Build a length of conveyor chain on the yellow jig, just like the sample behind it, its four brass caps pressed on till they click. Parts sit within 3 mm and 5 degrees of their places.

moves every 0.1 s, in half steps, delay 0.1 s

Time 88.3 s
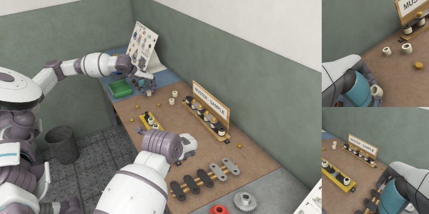C535 R503663405484597520577500563054t522507653i521608655m509554593e438640279 L464700584501600501410501457013t521466653i523419655m508446592e326654593

Lt501497498i501506498m500500498
Lt502493497i502510497m500500496
L500498500t501490498
L500484494t501490498i501509498m500500496
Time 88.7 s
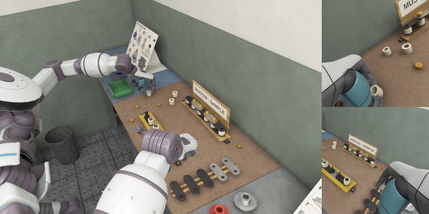C535 R503663405484597520577500563054t522507653i521608655m509554593e438640279 L464700584501600501410501457013t521466653i523420655m508446590e326654593

L501468487m500500496
L501456463m500500496
L500454438m500500496e516484501
L501464416e528484499
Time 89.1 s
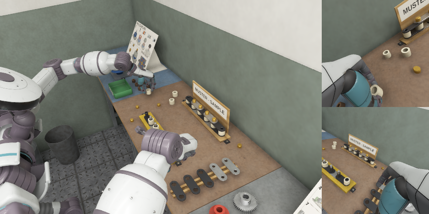C535 R503663405484597520577500563054t522507653i521608655m509554593e438640279 L464695581501600501410501457012t521466653i523420655m508446585e327653593

L502476407m500500496e534490499
L502484401e541494497
L502486401e544498497
L502484401m500499498e548494495
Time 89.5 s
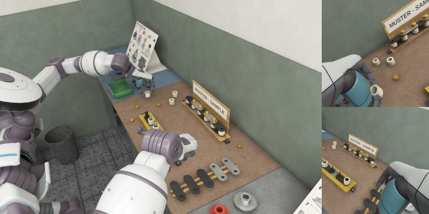C535 R503663404484597520577500563054t522507653i521608655m509554593e438640279 L464689562501600501410501457012t521466653i523420655m509446581e334651593

L502486401e551496495
L502484401e555494493
L500488402e562490489
L500488408
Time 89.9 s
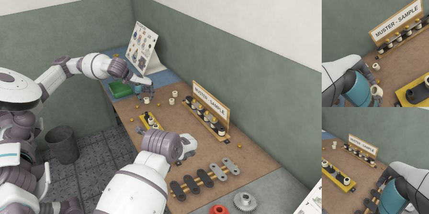C535 R503663405484597520577500563054t522507653i521608655m509554593e438640279 L464686540501600501410501457013t521466653i523420655m509445579e344650592

L501494419
L500504443499502501500
L501512466
hold
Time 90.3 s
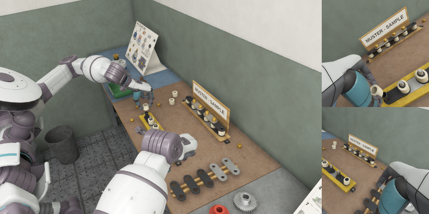C535 R503663404484597520577500563054t522507653i521608655m509554593e438640279 L465684523501600501410501457013t521466653i523420655m509445579e356649589

L500504497
L500500500
hold
hold
L499502499501500499500
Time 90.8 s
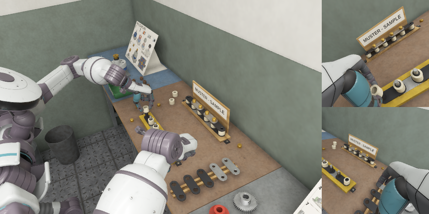C535 R503663405484597520577500563054t522507653i521608655m509554593e438640279 L465686522500600500409501458013t521466653i523420655m509445579e357650589

L499506499
L499514499501500499500
L500520500
L500528500
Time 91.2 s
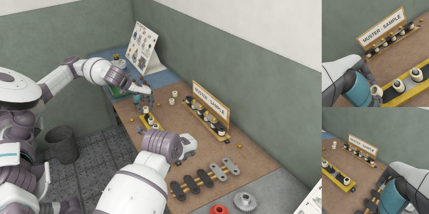C535 R503663405484597520577500563054t522507653i521608655m509554593e438640279 L464687521501600501409502458013t521466653i523420655m509445579e357650589

L500534500
L500532500e496508502
L500526500
L500514500
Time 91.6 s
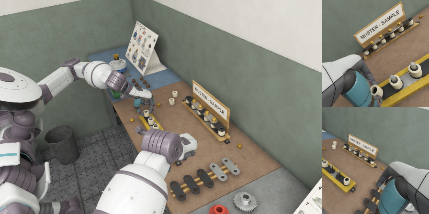C535 R503663405484597520577500563054t522507653i521608655m509554593e438640279 L464694521501600501409502458013t521466653i523420655m509445579e356653589

L500506500
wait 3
Lt501495499i501505499
Lt501500500i500501500
Lt500501500i500499500
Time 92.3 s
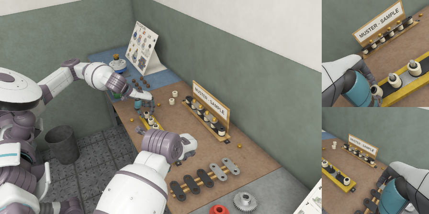C535 R503663405484597520577500563054t522507653i521608655m509554593e438640279 L465695521502600501409502458013t521466653i523420655m509445579e356654589

hold
Lt500501500i500499500
Lt500501500i500499500
Lt500505500i499495500m500500501
Lt500506500i499493499m500501507
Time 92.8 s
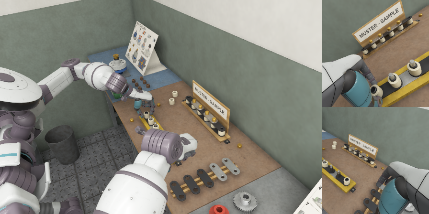C535 R503663405484597520577500563054t522507653i521608655m509554593e438640279 L465696521502600501409502458017t521468653i523418655m509445579e356654589

Lt500504500m500500507
Lt500501500i500498500m500500508
L500490500m500500507
L500470500m500501505
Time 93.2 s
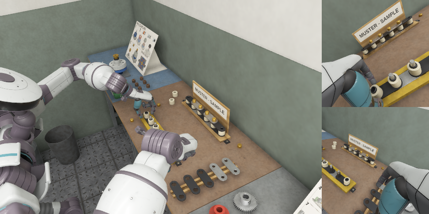C535 R503663405484597520577500563054t522507653i521608655m509554593e438640279 L465696521502600501409502458024t521473653i522411654m509445586e356654589

L504446504m500500503
L512424511m500500502e506462500
L531430528
L555462553
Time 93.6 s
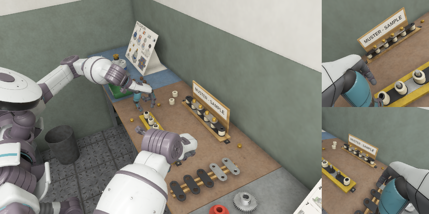C535 R503663405484597520577500563054t522507653i521608655m509554593e438640279 L466683523502600501409502458023t521473653i522412655m509446592e357649589

L569498569
L575516575e515508495
L575524575e520508494
L575526575500500500500e524512492
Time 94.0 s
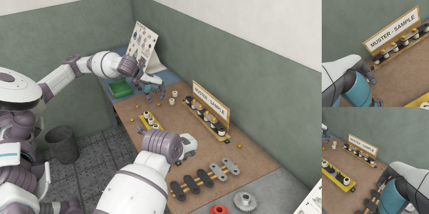C535 R503663405484597520577500563054t522507653i521608655m509554593e438640279 L481682538501600501409501458023t521473653i522412655m509446592e360648588

L572530572e528514490
L569532569e524514492
L556534554
L535532535
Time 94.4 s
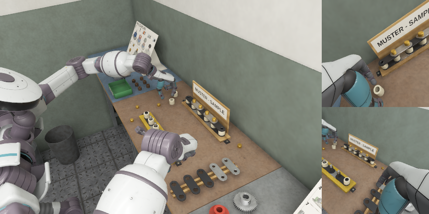C535 R503663405484597520577500563054t522507653i521608655m509554593e438640279 L496688552499600500409500458023t521472653i522412655m509446592e366651586

L516524518
L506514505
hold
hold
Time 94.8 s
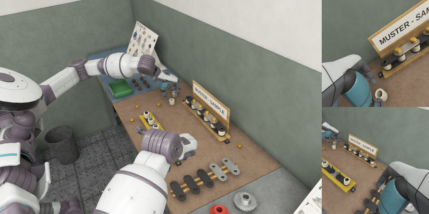C535 R503663405484597520577500563054t522507653i521608655m509554593e438640279 L499692556500600501409501458023t521472653i522412655m509446592e368653585

hold
hold
L500508500
L500518500499498499500
L501530501
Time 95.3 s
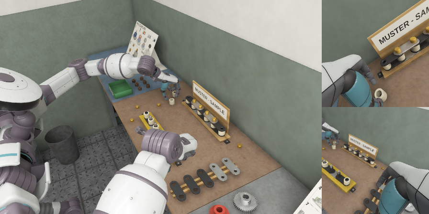C535 R503663405484597520577500563054t522507653i521608655m509554593e438640279 L499693556501600501409501458023t521472653i522412655m509446592e368654585

L501532501
L500528500
L500520500
hold
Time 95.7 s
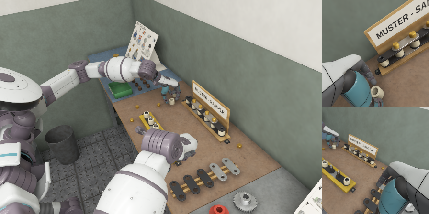C535 R503663405484597520577500563054t522507653i521608655m509554593e438640279 L499700556501600500410501457023t521472653i522412655m509446592e367657585

hold
L500500500
hold
Lt500499500i500502500
Lt500495500i500506500
Lt500492500i501509500
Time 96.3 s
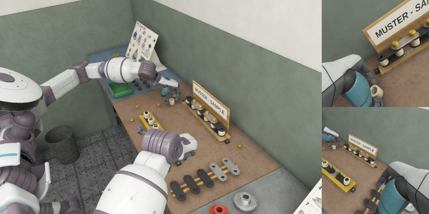C535 R503663405484597520577500563054t522507653i521608655m509554593e438640279 L499700556501600500410501457022t521472653i522413655m509446592e367657585

Lt500490500i501510500
Lt500490500i501506500
Lt500500499i500503499
Lt501497498i501507497m500500498
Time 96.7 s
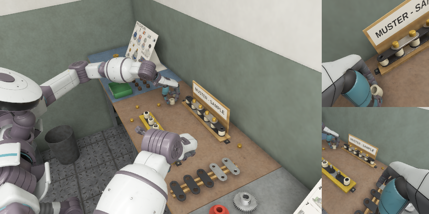C535 R503663405484597520577500563054t522507653i521608655m509554593e438640279 L499700556501600501410501457013t521465654i523418656m509446592e367657585

Lt501493498i501511497m500501496
L500498497t501491498i501509498
L498490485t501490498m500500496e503486500
L497478468t501490498i501509498m500500496e507484498
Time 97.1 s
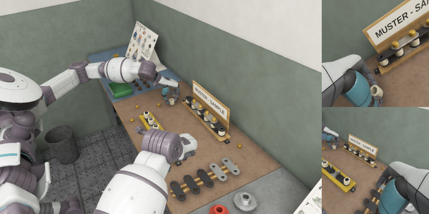C535 R503663405484597520577500563054t522507653i521608655m509554593e438640279 L499700555501600500410501457013t521467653i523421655m509447589e367657585

L495470441m500500496e521488492
L492468417m500500496e529488489
L492470403e539486484
L492472400m500500496e540486483
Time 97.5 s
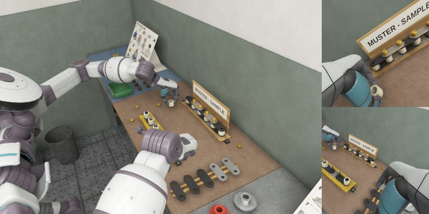C535 R503663405484597520577500563054t522507653i521608655m509554593e438640279 L498694542502600500410502457013t521467653i523420655m509446584e371654584

L491472397e547486478
L490472398500502503500e549486477
L490474396m500499498e555486472
L490474396e555482469
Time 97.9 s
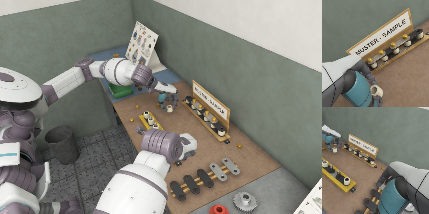C535 R503663405484597520577500563054t522507653i521608655m509554593e438640279 L496688520501600501409501458013t521467653i523420655m509446580e380651580

L491474397e559482465
L491472397m500499499e561482461
L491476397e562482456
L491474397e563478452
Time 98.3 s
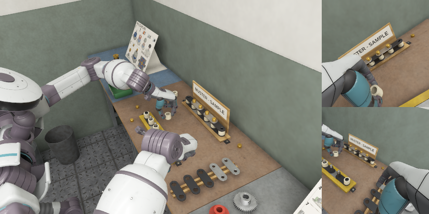C535 R503663405484597520577500563054t522507653i521608655m509554593e438640279 L494683497501600501409501458014t521466653i523420655m509445579e392648573

L490480396e566480446
L490484396
L493492401
L494504413
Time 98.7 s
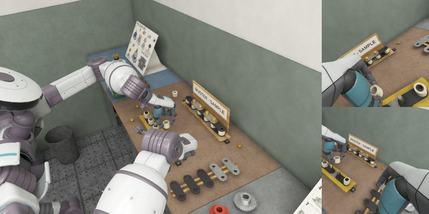C535 R503663405484597520577500563054t522507653i521608655m509554593e438640279 L492678475501600501409501458014t521466653i523420655m509445578e406644562

L495516441
L497522470e516502482
L498518493e503502497
hold
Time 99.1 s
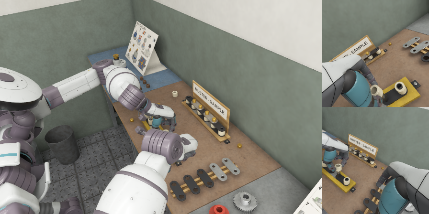C535 R503663404484597520577500563054t522507653i521608655m509554593e438640279 L491682464500600501409501458014t521466653i523420655m509445578e414645554

hold
hold
hold
L501502499
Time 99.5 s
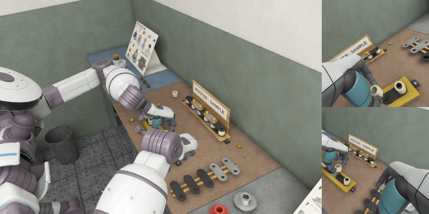C535 R503663405484597520577500563054t522507653i521608655m509554593e438640279 L491682464500600501409501458014t521466653i523420655m509445578e413645554

L501508499499500499500
L500520497
L500528500
L500528500
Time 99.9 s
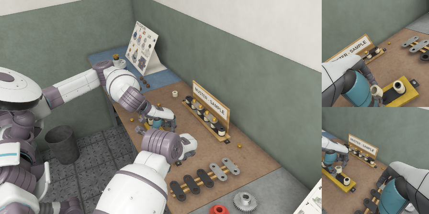C535 R503663405484597520577500563054t522507653i521608655m509554593e438640279 L491685464501600500409501458014t521466653i523420655m509445578e413646554

L500526500
L500528500
L499532501
L499532501e499512501
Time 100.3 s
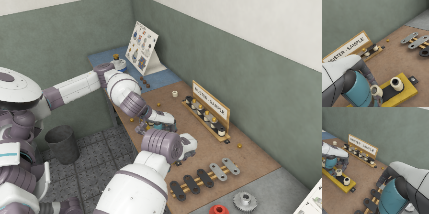C535 R503663405484597520577500563054t522507653i521608655m509554593e438640279 L491691464501600500409501458014t521466653i523420655m509445578e413650554

L500526500
hold
L500504500
hold
